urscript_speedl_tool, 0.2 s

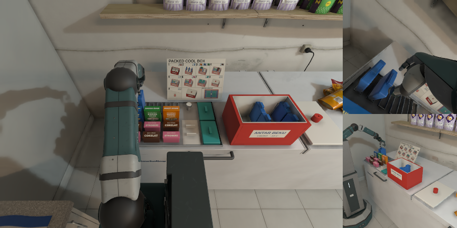R -203 671 819, -6 100 -1, 0 1 100, 38, tips 15 10 124, 16 83 125, 7 43 74. Base. Head -90 48. Camera 865, 0 74 67, 100 0 0

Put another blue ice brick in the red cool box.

speedl(in_tool([0.000, -0.003, 0.078, 0.00, 0.00, 0.00]), a=5)
rq_move(153)
set_thumb([0.000, 0.000, 0.000])
set_index([0.000, 0.000, 0.000])
set_middle([0.000, 0.000, 0.000])
set_base([-0.002, 0.000, 0.00])
set_head([0.00, 0.00])
